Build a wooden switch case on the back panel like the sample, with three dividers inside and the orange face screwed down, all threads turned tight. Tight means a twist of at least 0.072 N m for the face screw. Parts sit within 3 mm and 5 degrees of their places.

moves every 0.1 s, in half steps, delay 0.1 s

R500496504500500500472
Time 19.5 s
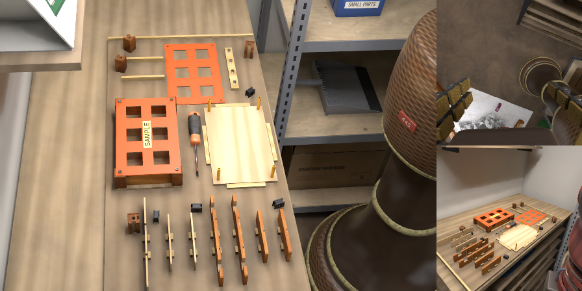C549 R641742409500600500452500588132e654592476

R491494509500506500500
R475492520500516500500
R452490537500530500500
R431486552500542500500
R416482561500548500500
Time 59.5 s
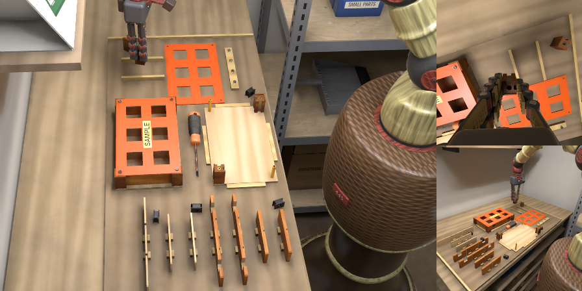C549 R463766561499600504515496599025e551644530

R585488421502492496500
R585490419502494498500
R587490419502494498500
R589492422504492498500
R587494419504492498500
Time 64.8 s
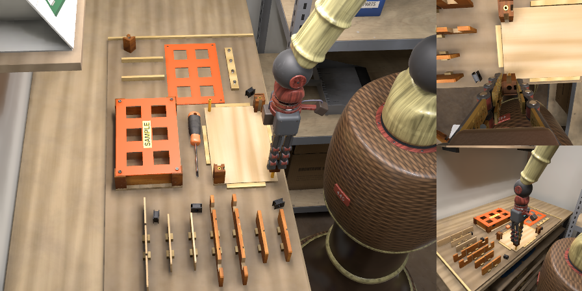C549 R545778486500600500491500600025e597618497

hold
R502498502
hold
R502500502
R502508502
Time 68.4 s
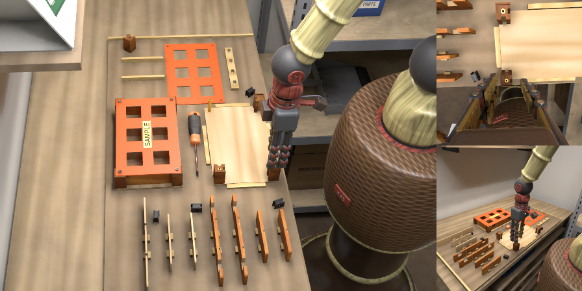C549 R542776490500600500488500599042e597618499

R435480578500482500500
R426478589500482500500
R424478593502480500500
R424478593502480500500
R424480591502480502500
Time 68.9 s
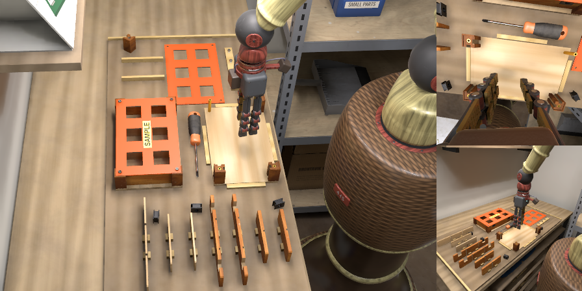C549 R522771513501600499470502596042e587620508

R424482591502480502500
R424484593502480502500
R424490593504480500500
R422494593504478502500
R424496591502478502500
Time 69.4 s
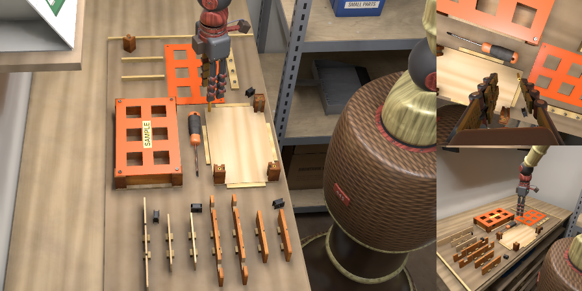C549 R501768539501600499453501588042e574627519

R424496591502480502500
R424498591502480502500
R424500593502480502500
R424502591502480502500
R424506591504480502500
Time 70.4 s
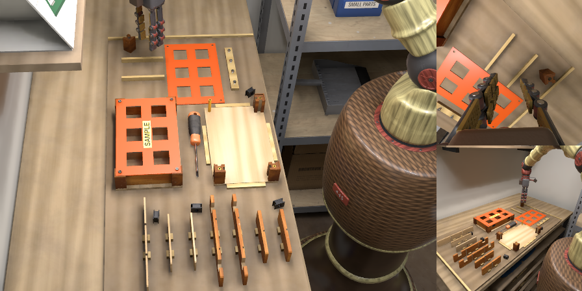C549 R457774593501600499422502562042e544661547

R435516576502482504500
R452518557502488502500
R472520534502492502500
R487512513
hold
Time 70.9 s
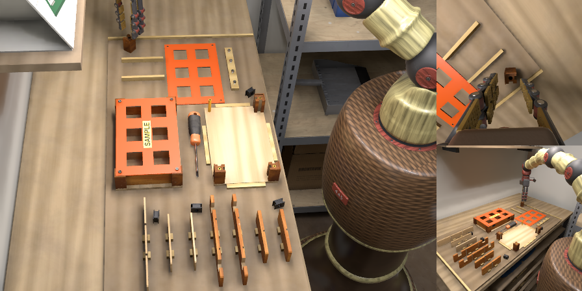C549 R447779604501600499417501555042e536681555

hold
hold
hold
hold
R502498498
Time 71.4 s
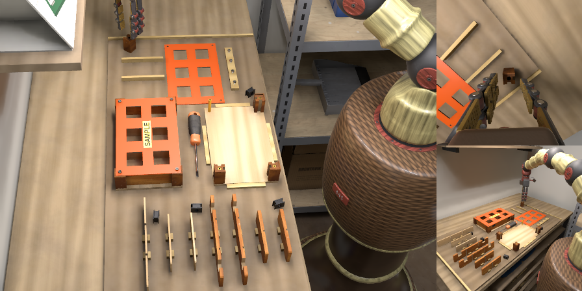C549 R447779604500600500417500555042e536681555

R502496496
hold
hold
hold
R504510498
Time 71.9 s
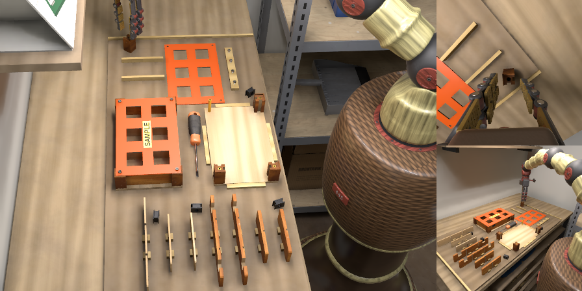C549 R447779604500600500417500555042e536681555

R504522496500498500500
R504528496
R504524498
R504524498
R504520498
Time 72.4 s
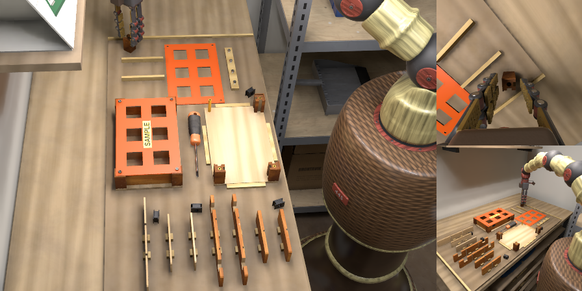C549 R447787604500600500416500555043e535685555

R504510498
hold
hold
R504494498500500502472
R504496498
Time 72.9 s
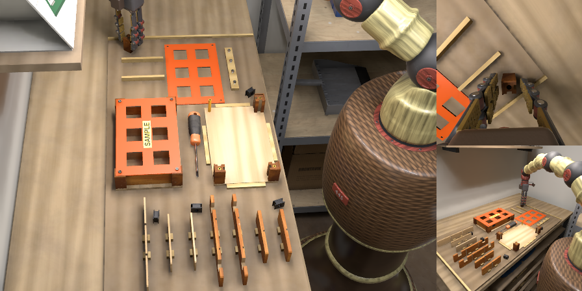C549 R447789604500600500416500555042e535685555

hold
hold
hold
hold
hold
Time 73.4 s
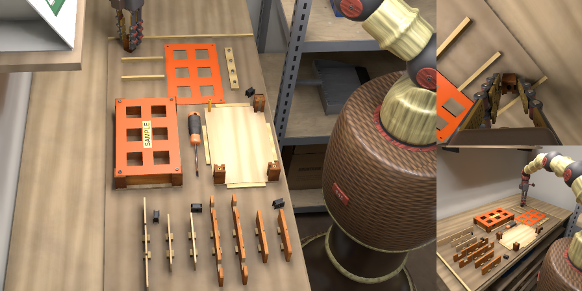C549 R447789604500600500416500555026e535685556

hold
hold
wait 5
R506494498
hold
R504494498
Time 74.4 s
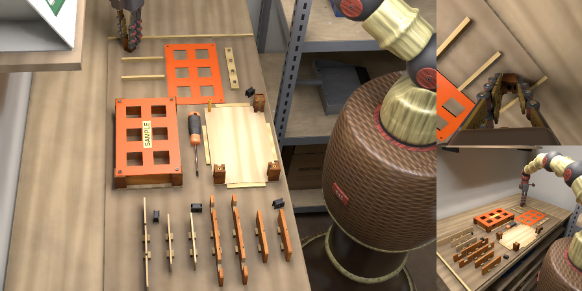C549 R447789604500600500416500555026e536685555

hold
hold
R504472498
R504446498
R504426498
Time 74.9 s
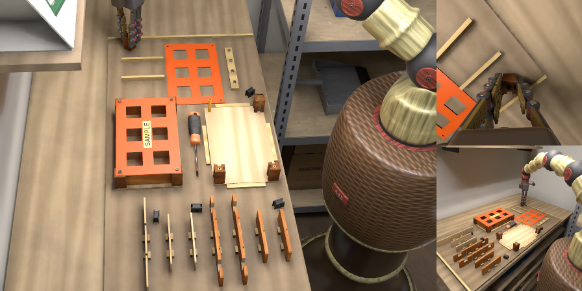C549 R447783604499600500416499555026e536681555

R508426497500504498500
R517430485500516500500
R530442468502534500500
R547458449504556502500
R562472432504574502500
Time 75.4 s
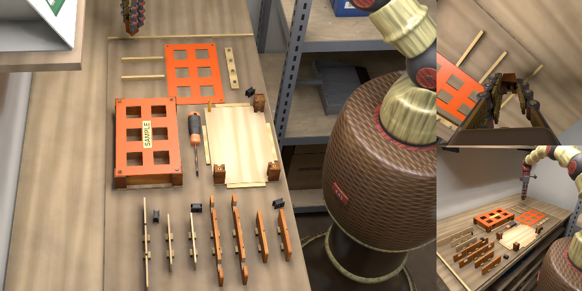C549 R452768597498600502433498574026e543663549

R573482424504584502500
R575484423504588502500
R575490421504590500500
R575492421504592496500
R573494421504592496500
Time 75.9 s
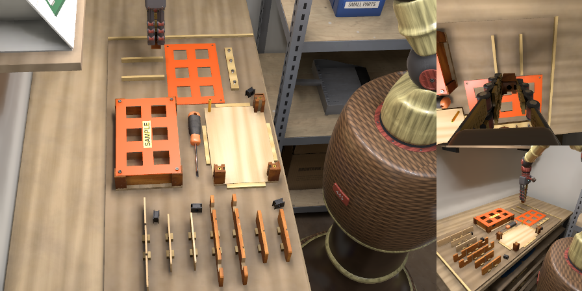C549 R472765576500600508509492599026e556642535

R573498419506592496500
R575502419506592496500
R575504419504592494500
R575506421502590494500
R573510423500590494500
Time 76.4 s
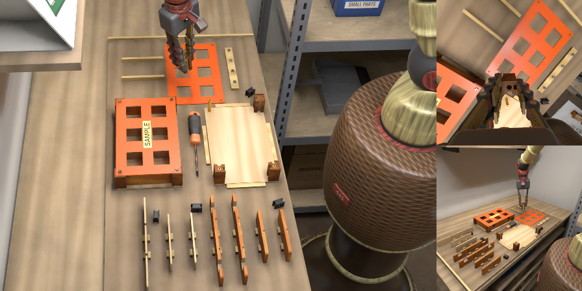C549 R492766553511599508581487557026e564633523

R567514430500584494500
R554516441500572496500
R534524462500544496500
R517528483500516498500
R506522494
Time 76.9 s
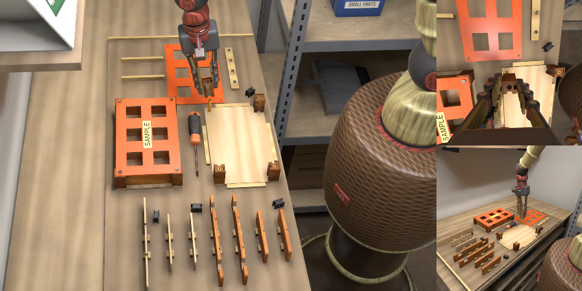C549 R503773540517599502598483509026e566633520

hold
hold
hold
R504502500
R504508500
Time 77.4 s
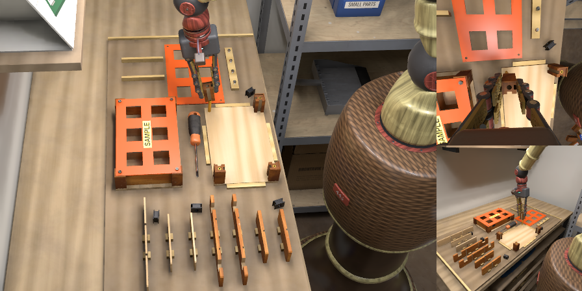C549 R504774540517599502598483510026e565633520

R502508500
R502504500
R506500500
R510498501
R510498499
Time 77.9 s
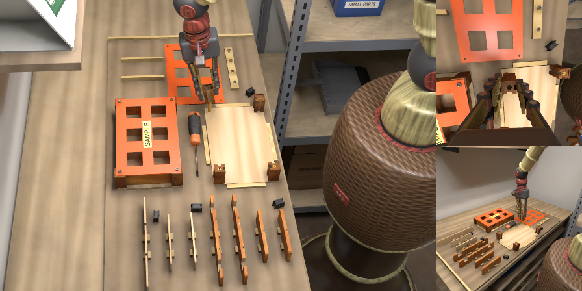C549 R504776541517599502598483510026e565634520

R510496497
R512496501
R512498503498502500500
R514500501497502508500
R514500497499500514500
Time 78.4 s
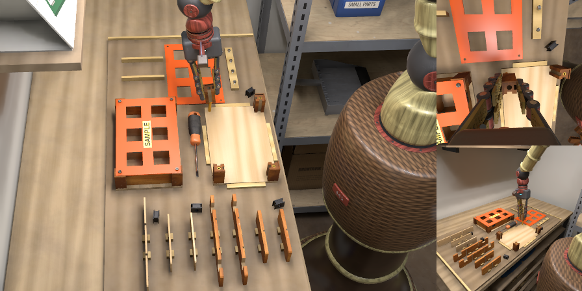C549 R505777541512599501599488509026e568632520

R512500497499500516500
R510502497497500514500
R506502498497500510500
R504504498498500504500
hold
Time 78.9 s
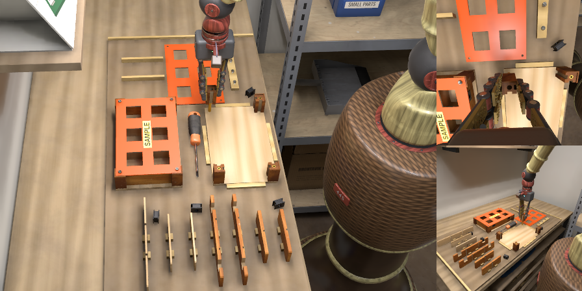C549 R506777541499600500600501509026e573630520

hold
hold
hold
R504506500
R504516500
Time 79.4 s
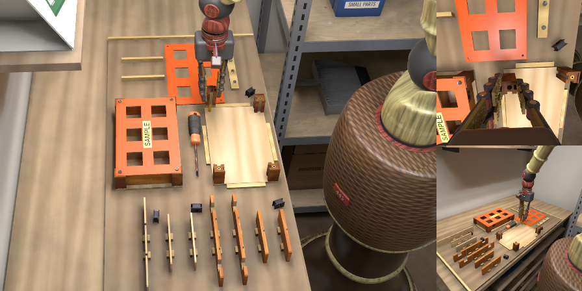C549 R506778541499600500600501509026e573630520

R502522498
R502522498
R504522498
R504520498
R504514498
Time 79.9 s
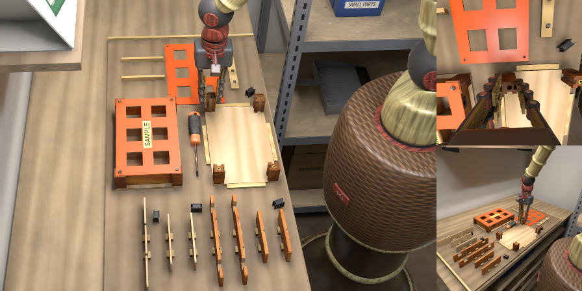C549 R506785541500600500600500509026e569633522

R504510498
hold
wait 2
R504498498500500500516
hold
hold
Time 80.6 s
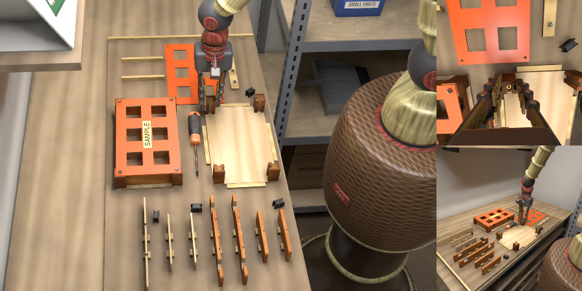C549 R506787541500600500600500509026e568634522

hold
hold
hold
R502484500
R502464500
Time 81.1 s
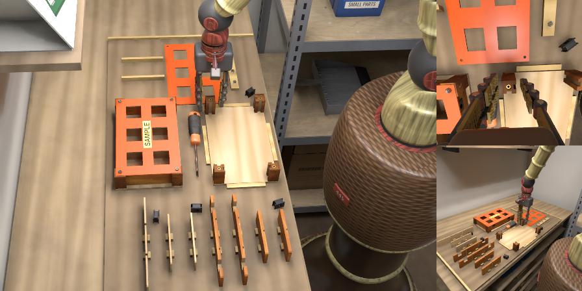C549 R506785541500600500600500509042e569634522

R502450500
R502448500
R504462498
R502482500
hold
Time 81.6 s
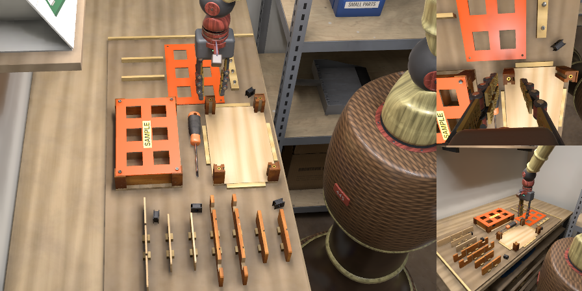C549 R506776541500600500600500509042e574629520

hold
R502496498
hold
R504494494500500502482
R509492479
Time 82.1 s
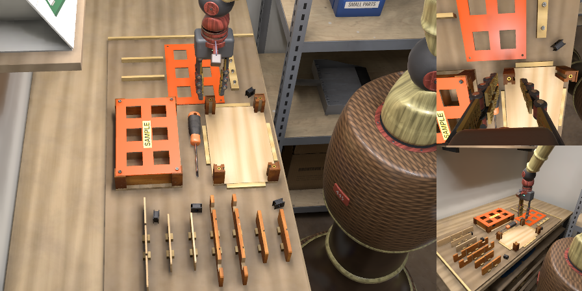C549 R506776540499600500600501509042e574629520

R517486457
R525478429
R530474410
R533472398
R535474394
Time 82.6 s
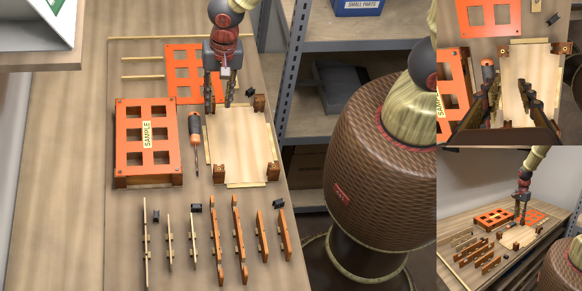C549 R512771521499600501600501509026e582623510

R535478392
R535482392
R535488392
R535494390
R535498390
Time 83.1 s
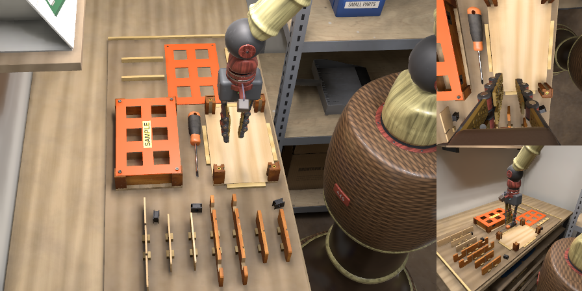C549 R522768488499600501600501509024e590620499

R535502390
R535510392
R535516392
R535520392
R533524394
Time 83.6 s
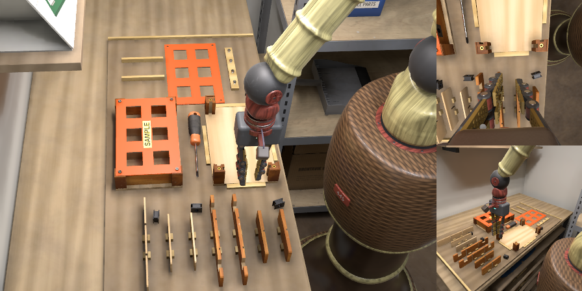C549 R530771461499600501600501509024e591621487

R532526402
R528524412
R520526437
R512526463
R505516486
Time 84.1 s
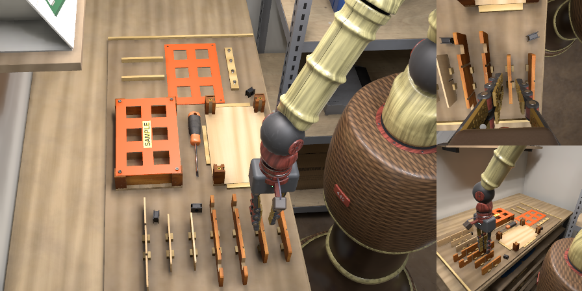C549 R536779440499600501600501509024e588625476

hold
hold
R502496502
hold
hold
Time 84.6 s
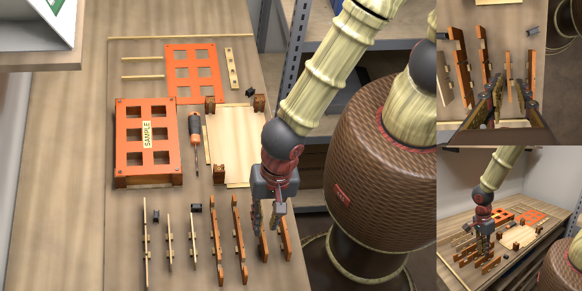C549 R536780440499600500600501509024e588626476

R500498504
R498500506
hold
hold
hold
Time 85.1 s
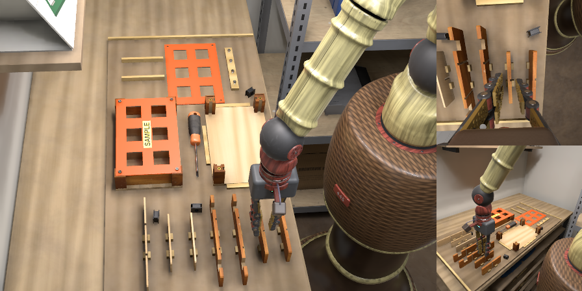C549 R535780440499600500600501509024e587626476

R502512502
R502526504
R500532504
R500530502
R502530502
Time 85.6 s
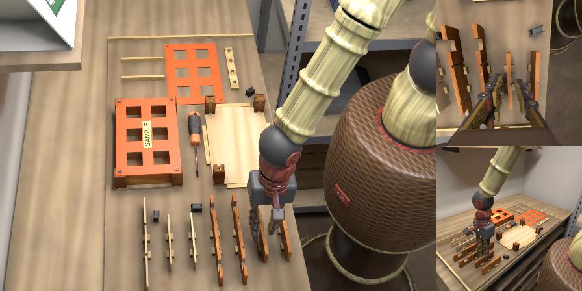C549 R535787440499600500600501509024e583630473

R502526502
R502514502
hold
hold
R500496504500500500476
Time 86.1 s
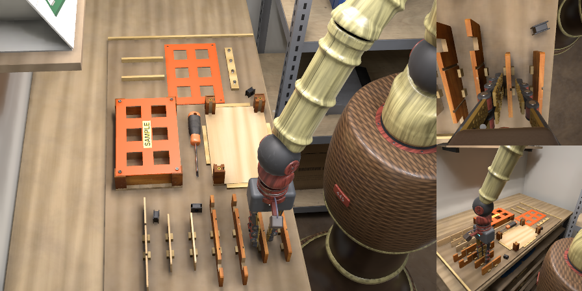C549 R536791440499600500600501509024e581632471

hold
R500498502
hold
hold
hold
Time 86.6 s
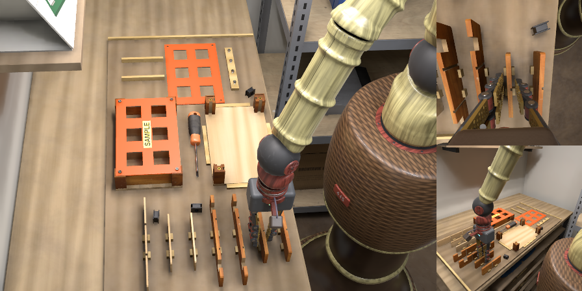C549 R536791440499600500600501509015e581632471

hold
hold
hold
hold
hold
hold
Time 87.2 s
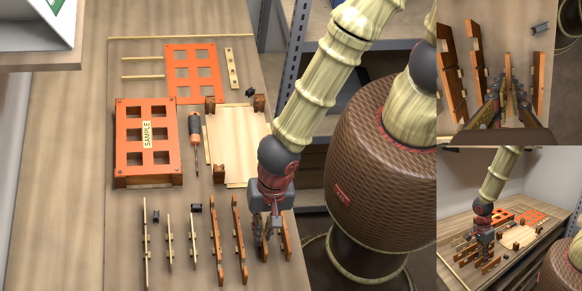C549 R536791440499600500600501509007e581632471

hold
hold
R502496504
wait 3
R500472502
R500446502
R502428504
R501426508500496500500
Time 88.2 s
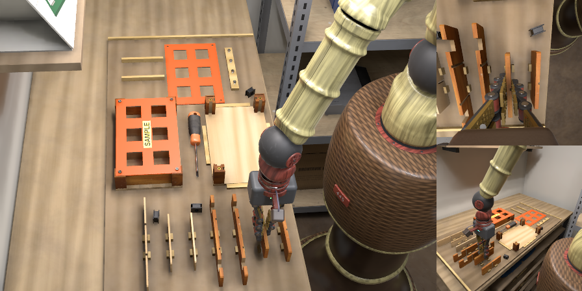C549 R536782440499600500600501509007e587627475

R497432522500478498500
R493446542502458494500
R488466567505434492500
R485482585505414492500
R484492593506406492500
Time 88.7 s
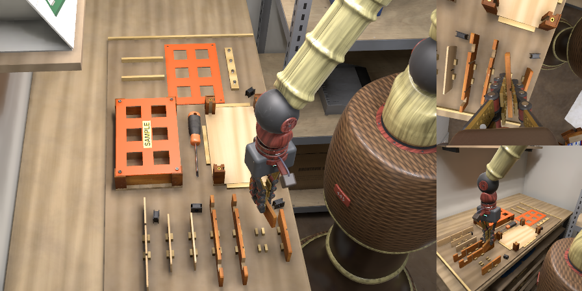C549 R533770453503600501584497555007e592621484

R484494593508406495500
R484498593508404497500
R486504591508406499500
R487510581510412499500
R488516567510422501500
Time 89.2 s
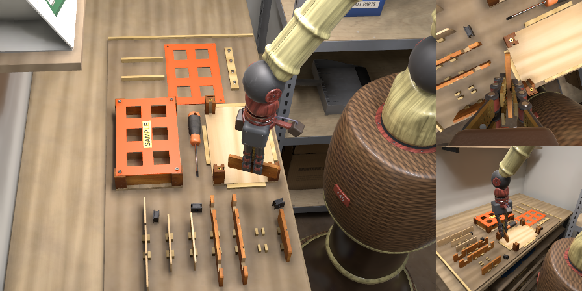C549 R529771478501599510512490599007e591620491

R493526544506452500500
R499530522
R500520506
hold
hold
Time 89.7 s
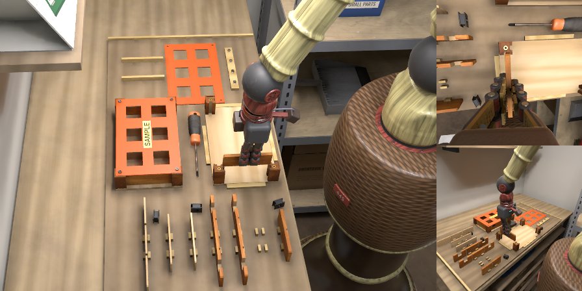C549 R528776483499599513491487599007e587622492

hold
hold
R502498502
hold
hold
R502498500
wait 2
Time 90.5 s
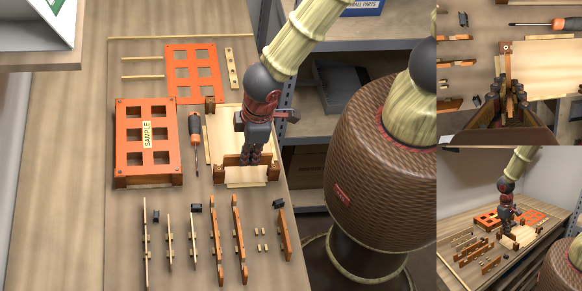C549 R528776483499599513491487599007e587622492

hold
R502502502
R502508502
R500508502
R500504500
R502502498500498502500
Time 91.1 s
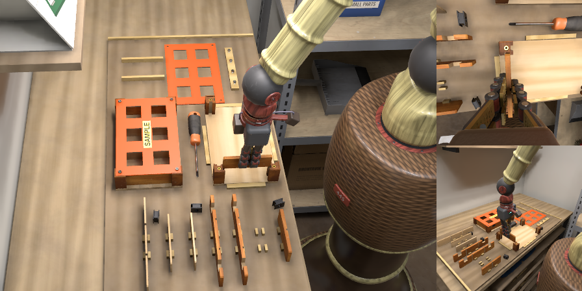C549 R528778483499599513491487599007e586623491

R506502496500498500500
R508502501494500498500
R506502504488500497500
R503500508486500499500
R501500508486500499500
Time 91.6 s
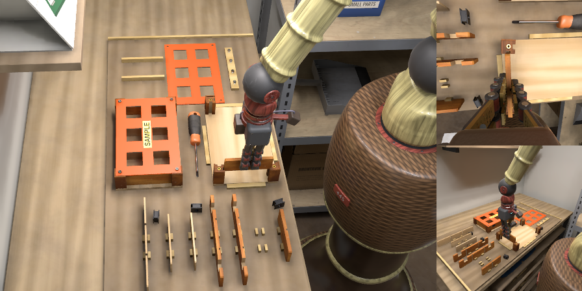C549 R529779483499600506491494599007e586623493

R499502508488500499500
R498504506490500499500
hold
hold
hold
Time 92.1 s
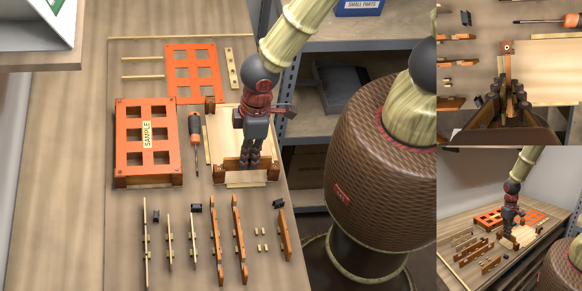C549 R528781485500600499491501600007e584623495

hold
hold
hold
R502496500
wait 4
R502506500
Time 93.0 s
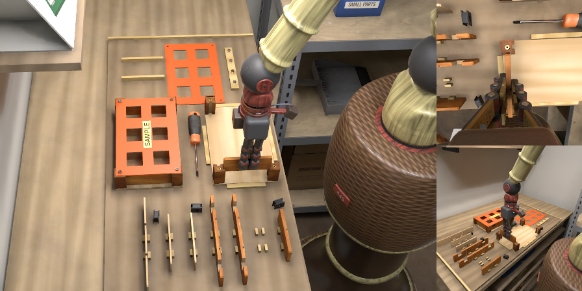C549 R528780484500600499491501600007e585623495

R502518500
R502522500
R502522500
R502520500
R502518500
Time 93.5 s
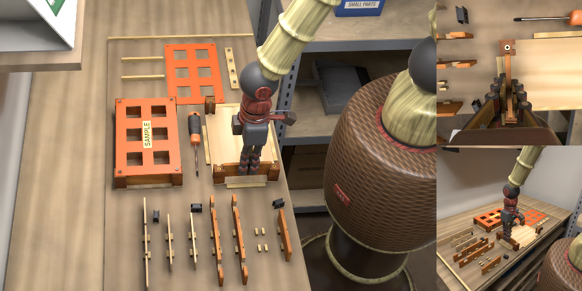C549 R528787484500600499491501600007e580626494

R502514500
R502510502
hold
hold
R502498500500500500517
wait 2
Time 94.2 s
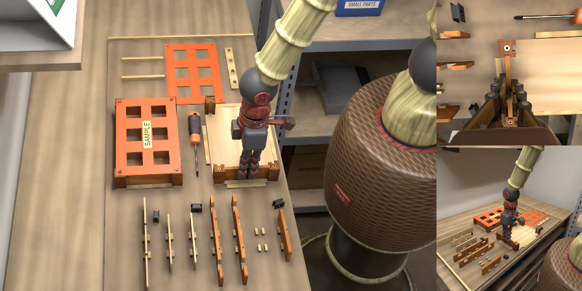C549 R528789484500600499491501600007e578628494

hold
hold
hold
hold
hold
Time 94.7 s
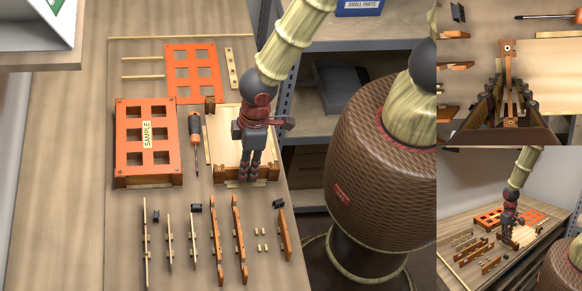C549 R528789484500600499491501600024e578628494

R502494502
R502472502
R502450500
R504442500
R502448500
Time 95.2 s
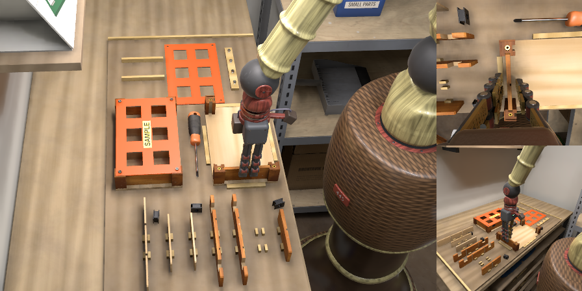C549 R528781484499600499491501600025e584623495

R502470500
R500488500
R500498502
hold
hold
